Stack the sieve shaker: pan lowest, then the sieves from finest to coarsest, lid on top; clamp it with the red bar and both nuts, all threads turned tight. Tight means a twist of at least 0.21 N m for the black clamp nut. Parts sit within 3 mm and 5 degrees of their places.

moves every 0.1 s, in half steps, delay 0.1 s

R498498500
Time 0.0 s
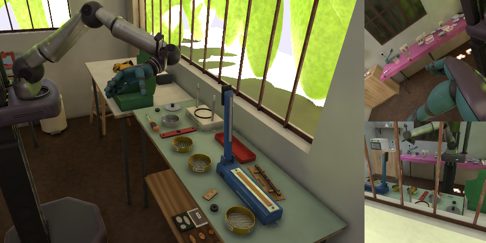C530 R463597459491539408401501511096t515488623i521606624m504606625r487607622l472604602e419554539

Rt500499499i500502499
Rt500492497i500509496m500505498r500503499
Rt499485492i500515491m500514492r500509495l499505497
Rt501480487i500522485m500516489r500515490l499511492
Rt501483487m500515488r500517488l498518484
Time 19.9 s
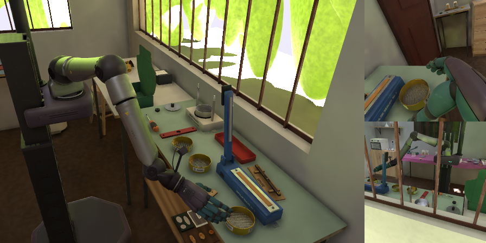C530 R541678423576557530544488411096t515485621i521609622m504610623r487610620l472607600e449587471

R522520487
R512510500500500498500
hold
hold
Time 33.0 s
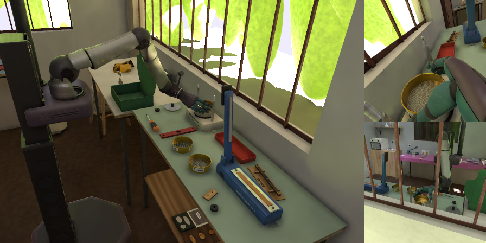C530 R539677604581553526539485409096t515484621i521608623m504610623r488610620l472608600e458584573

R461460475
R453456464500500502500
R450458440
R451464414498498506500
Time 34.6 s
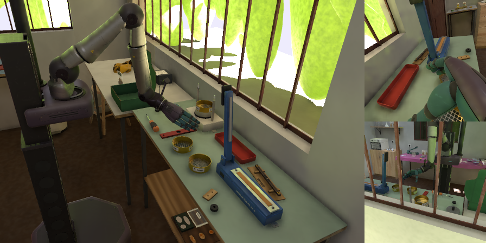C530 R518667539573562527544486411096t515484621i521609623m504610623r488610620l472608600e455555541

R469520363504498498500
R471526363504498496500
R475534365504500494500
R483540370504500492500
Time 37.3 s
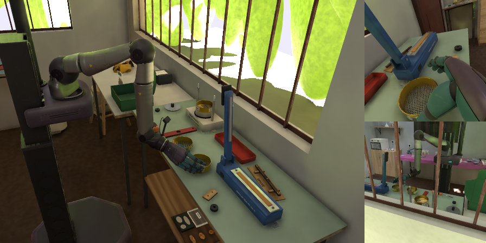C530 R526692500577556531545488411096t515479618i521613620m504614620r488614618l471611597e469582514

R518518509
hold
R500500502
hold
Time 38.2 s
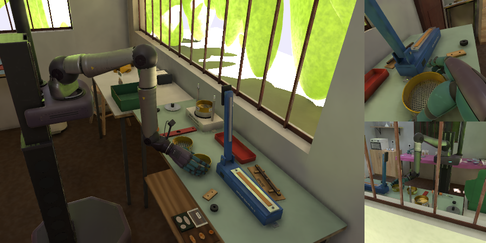C530 R530697502577556531544488411096t515485621i522612621m504609621r487609619l471611597e470587515

Rt501501501i500498501m500494501r500494502
Rt501502501i500498501m500495501r500494501
Rt500504501i500498501m500495501r500494501
Rt500505501i500498501m500496501r500494501
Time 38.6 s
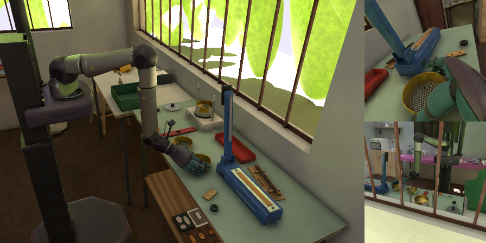C530 R530697502577556531544488411096t516488622i522610622m504603622r487602621l471611597e470587515

Rt500506502i500498501m500496501r500494501
Rt501507502i500498501m500495501r500494501
Rt501510502i500498501r501494501
Rt501511503
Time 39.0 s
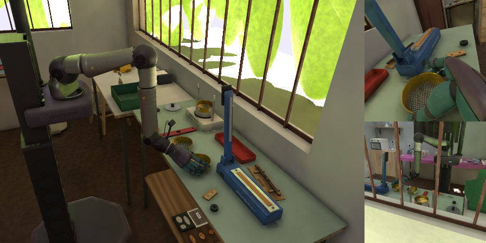C530 R530697502577556531544488411096t517490623i522607623m504600623r487597622l471611597e470587515

hold
Ri500501500
R498490500t499510502
R498476500
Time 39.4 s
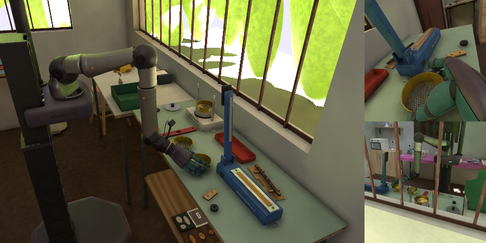C530 R530697502577556531544488411096t518491624i522607623m504601624r487597622l471611597e470587515

R498456500
R498440500
R498438500
R498446500
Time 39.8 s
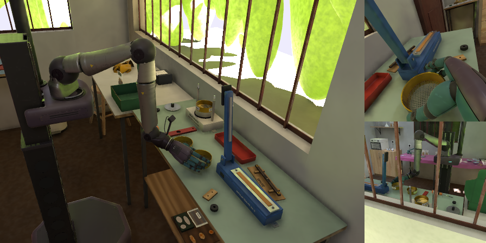C530 R530690502577556531544488411096t519492624i522608623m504601624r487598622l471611597e469581515

R498464500
R498480500
hold
hold
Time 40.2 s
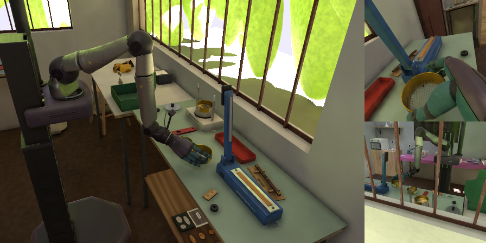C530 R530684502577556531544488411096t519492624i522608623m504601624r487598622l471611597e466575516

hold
R497488522
R494476548
R489460582
R486450605
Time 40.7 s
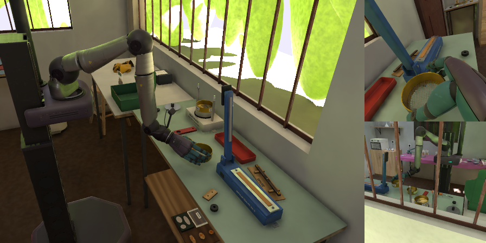C530 R530683505577556531544488411096t519492624i522608623m504601624r487598622l471611597e466573517

R482446621
R480446627498502498500
R476450629
R472452629
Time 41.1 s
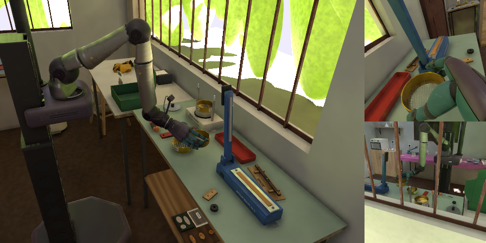C530 R527675523577556530544488411096t519492624i522608623m504601624r487598622l471611597e463565528

R468458629500502500500
R464462629
R458470630500502500500
R454476628500502500500
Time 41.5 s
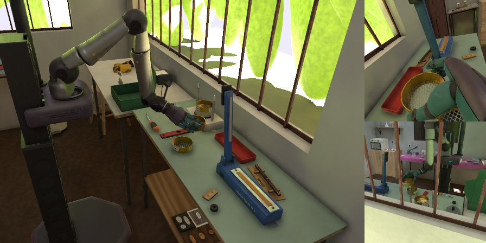C530 R523668545578556529543487411096t519492624i522608623m504601624r487598622l471611597e458559541

R450478628500504500500
R450482628
R454484630
R462488629500502498500
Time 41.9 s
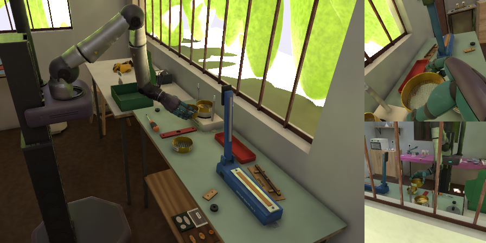C530 R515664566578556527541487410096t519492624i522608623m504601624r487598622l471611597e454557553

R480492621
R500496608
R519498581500502500500
R530500553
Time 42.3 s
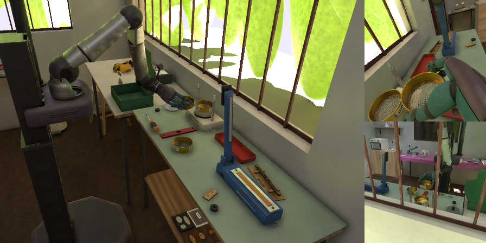C530 R511663586579556526540486409096t519492624i522608623m504601624r487598622l471611597e452560563

R525500527
hold
hold
hold
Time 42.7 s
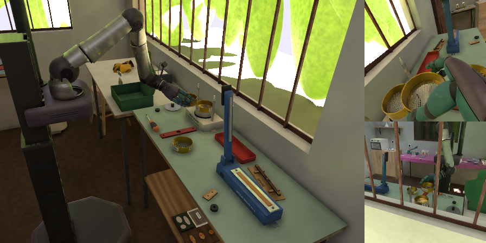C530 R515663594579556525539486409096t519492624i522608623m504601624r487598622l471611597e452563566

hold
hold
R500498496
R500498494
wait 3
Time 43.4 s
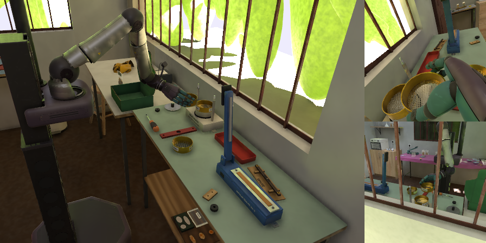C530 R515663593579556526539486409096t519492624i522608623m504601624r487598622l471611597e452563566

R518500505
R539500515
R563502524
R575504531
R581504533
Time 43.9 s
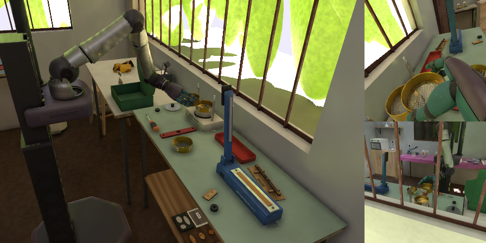C530 R520663596579556526539486409096t519492624i522608623m504601624r487598622l471611597e453565566

R583504533
R575506529500498498500
R563510524
R539514517
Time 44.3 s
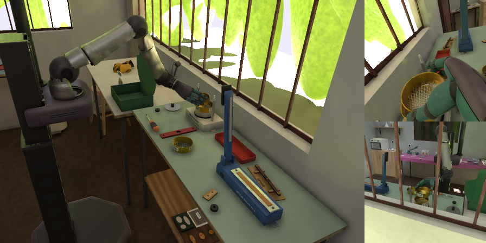C530 R534665601579556526539486409096t519492624i522608623m504601624r487598622l471611597e456571567

R520518507
R506518502
R500518498
R498516498
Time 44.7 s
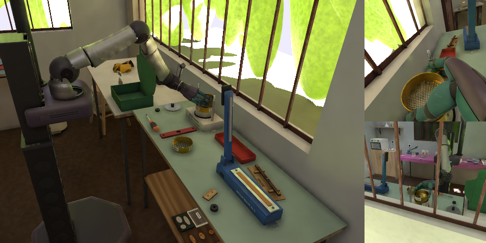C530 R539668604579555526540486409096t519492624i522608623m504601624r487598622l471611597e458576569

R498518498
hold
hold
hold
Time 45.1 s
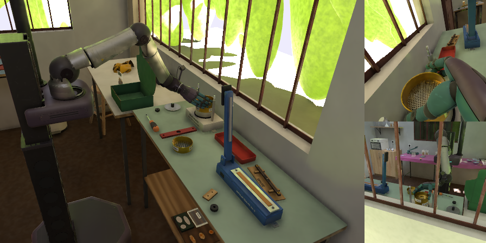C530 R539671604579555526540486409096t519492624i522608623m504601624r487598622l471611597e458579569

hold
R498500496t499505501i500501499m500497500r500497500
Rt499500500i500499500m500499500r500500501
Rt500498500i500502499m500502500r500502500l500502498
Rt500496499i500505497m500504500r500503500l500504496
Rt499493497i500507496m500510499r500510498l500506495
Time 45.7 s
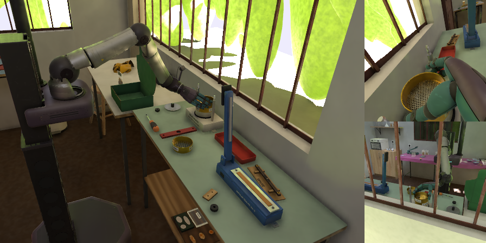C530 R539671604579555526540486409096t519489623i522608623m504602623r487599623l471612597e458579569

Rt497494497i500503499m500508499r501510498l500501499
R500498498t496497498i499497502m500504500l500496503
Rt499500500m500499501l500493506
Rt499502501
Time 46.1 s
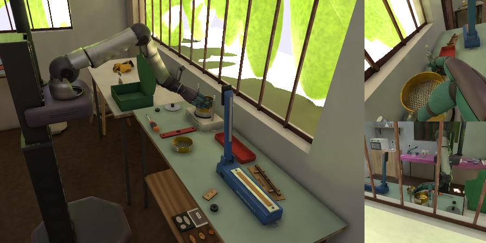C530 R539671604579555526540486409096t517483621i522612621m503611623r487609621l472614595e458579570

Rl500495504
Rt499501500
hold
hold
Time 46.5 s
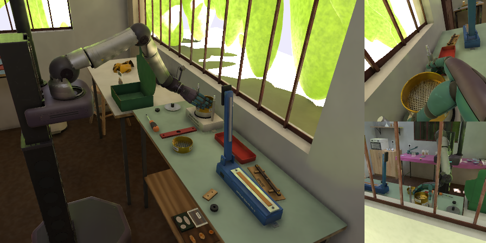C530 R539671604579555526540486409096t515485622i521609622m503609624r488609620l471608600e458579570

R488486492
R473474485
R455460476500502500500
R443456466
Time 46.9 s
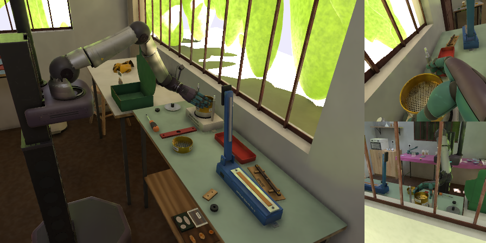C530 R537668603579555526540486409096t515485621i521609622m503609624r488609620l471607600e458577569

R428464446500506500500
R417476425500508500500
R411494403500512502500
R410506393502516502500
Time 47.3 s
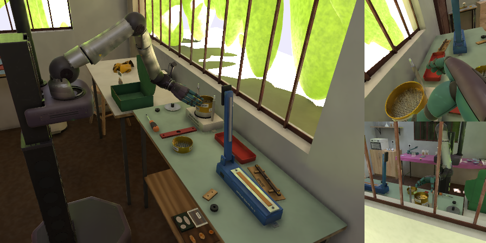C530 R525663594580555524537486408096t515485621i521609622m503609624r488610620l471607600e455567566

R412516387502518502500e501478472
R414520387502518502500e505488474
R414522385500518502500e507494476
R414522385500516502500e509498478
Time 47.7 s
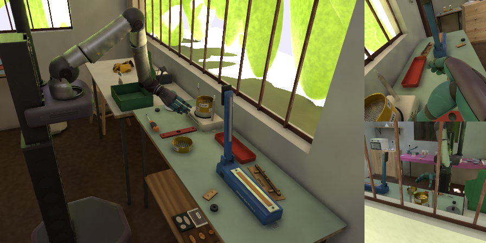C530 R511666575581556517528487405096t515485621i521609622m503609624r488610620l471607600e454562561

R418524383500516502500
R424528381500516502500
R432536378500516502500
R442542378500516502500
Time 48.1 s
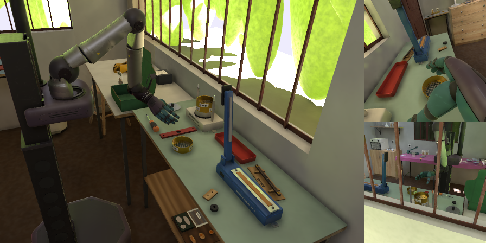C530 R498670556582557509520487403096t515485621i521609622m503609624r488610620l471607600e456562558

R460548389500514502500
R479552405500512504500
R502548436
R517540463500506502500
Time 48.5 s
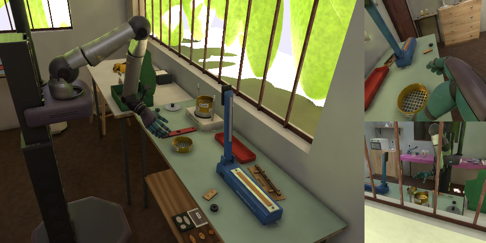C530 R492678538581558503513488402096t515485621i521609622m503609624r488610620l471607600e461568554

R517526483
hold
hold
hold
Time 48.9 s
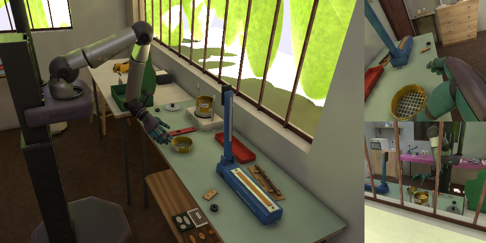C530 R494682535581558502511488401096t515485621i521609622m503609624r488610620l471607600e464573552

hold
hold
hold
R500500502
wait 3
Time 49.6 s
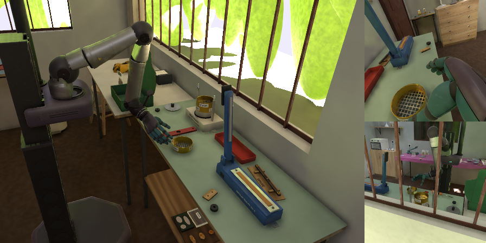C530 R494683536581559501511488401096t515485621i521609622m503609624r488610620l471607600e464573552

hold
R514512500t500495497i500505497m501505497r500505497l500505497
R530524503
R548540504
R558548506502498500500
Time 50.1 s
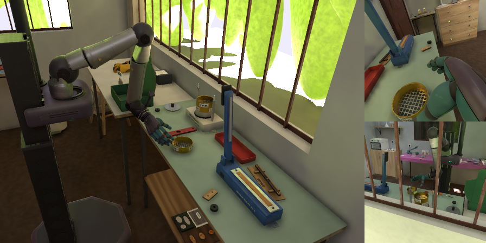C530 R497685536581559502511488401096t515481619i521613620m504614621r488614618l471611597e464575553

R558550506
R554548504
R544540502500500500500
R534532503
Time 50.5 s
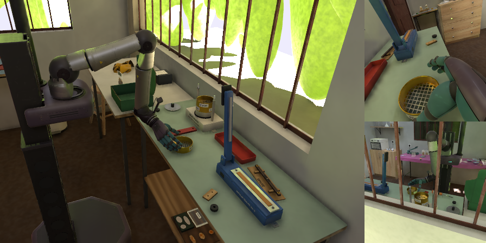C530 R507693537581559503512488401096t515480618i521614620m504614621r488614618l471612597e467582552

R520518501
hold
hold
R500500498
